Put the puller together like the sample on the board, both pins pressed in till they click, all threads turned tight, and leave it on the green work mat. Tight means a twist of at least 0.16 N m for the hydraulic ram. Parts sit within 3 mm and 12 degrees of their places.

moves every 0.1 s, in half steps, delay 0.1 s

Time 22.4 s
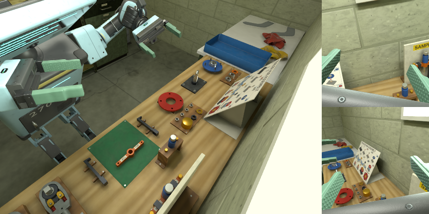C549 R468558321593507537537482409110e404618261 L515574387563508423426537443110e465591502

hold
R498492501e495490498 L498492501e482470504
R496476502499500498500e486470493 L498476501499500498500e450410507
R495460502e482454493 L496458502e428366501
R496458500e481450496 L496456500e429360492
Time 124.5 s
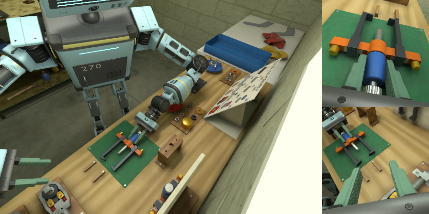C549 R431631297578557526532500405045e343619341 L482673349443545431424502565030e563631443

hold
hold
hold
hold
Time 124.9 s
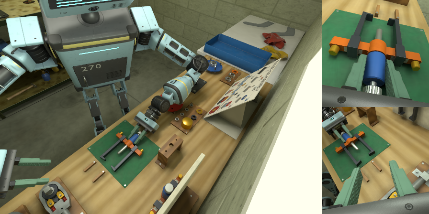C549 R431631297578557527532500405045e343619341 L482673349443545431424501565030e563631443

hold
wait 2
L502498501499500502510
L500502500500500500500
L499508502504500498500
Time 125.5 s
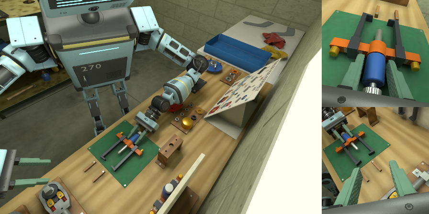C549 R431631297578557526532500405045e343619341 L482673349443544431424502565040e563631443

L499506502504500498500
L501502498
hold
L500500500
L502496504
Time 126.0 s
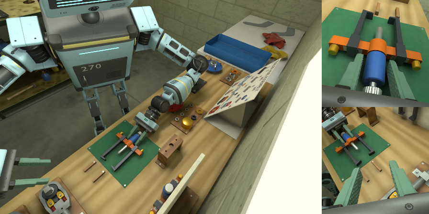C549 R431631297578557526532500405045e343619341 L482673349443546432424501565040e563631443

L505490506
L511478512
L515464520501500498500
L520446523505500496500
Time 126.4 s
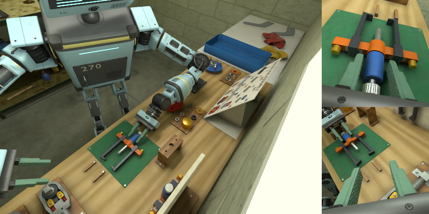C549 R431631297578557527532500405045e343619341 L484669352443547432424501565040e565627446

L519428522507500493500e523432513
L515418520510500492500e520422506
L514412519511500491500e515422506
L510424517510500492500e512440508
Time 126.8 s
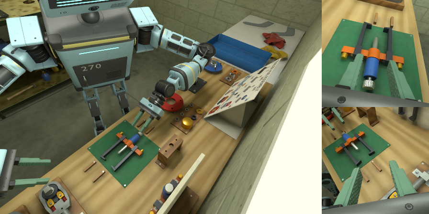C549 R431631297578557527532500405045e343619341 L488651356447555435424501564040e570611448

L507446512506500495500e505458503
L505474506
L502488501
R500500500
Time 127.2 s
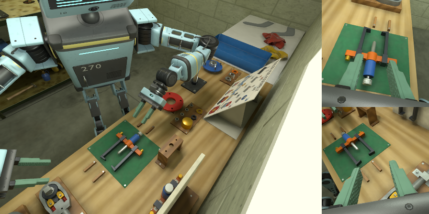C549 R431631297578557527532500405045e343619341 L489644358448558437423502564040e570606449

hold
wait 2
L501500498
L502502497
hold
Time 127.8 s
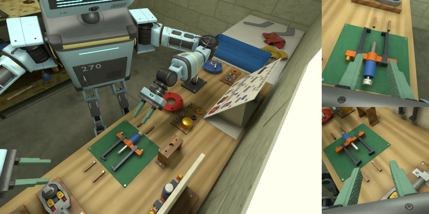C549 R431631297578557526532500405045e342619341 L489644357448558437424502564040e570606449

hold
hold
hold
hold
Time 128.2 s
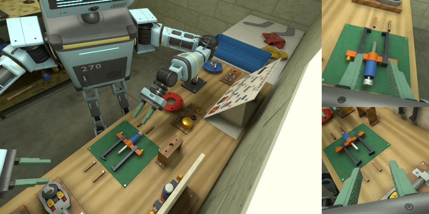C549 R431631297578557526532500405045e342619341 L489644357448558437424502564040e570606449

hold
hold
hold
hold
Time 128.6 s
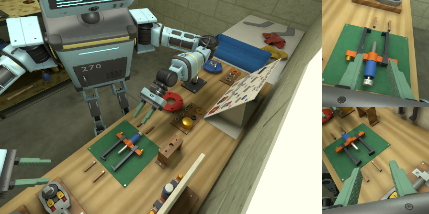C549 R431631297578557526532500405045e342619341 L489644357448558437424502564040e570606449

done
